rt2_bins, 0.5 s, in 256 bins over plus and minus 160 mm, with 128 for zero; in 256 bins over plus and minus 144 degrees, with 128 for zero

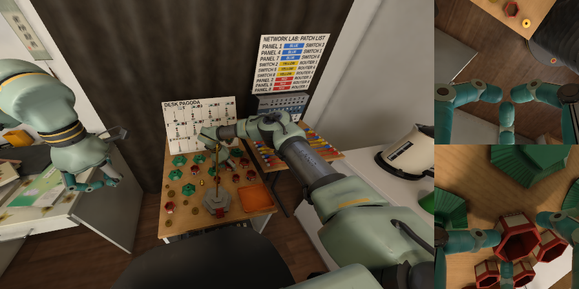R 589 -194 23, 2 -40 -92, 5 -92 40, 57, tips 0 -16 132, 41 24 147, -41 24 147. L 392 206 287, 0 0 -100, -50 -87 0, 11, tips 0 14 132, 12 -7 132, -12 -7 132. Base. Camera 109 -20 613, 73 -18 -66, -24 -97 0

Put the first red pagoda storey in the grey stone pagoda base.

0 128 128 128 128 128 128 190 128 128 128 123 124 128 133 124 128 128 128 128 128 128 128 235 128 128 128 128 128 128 128 128 128 128 128 128
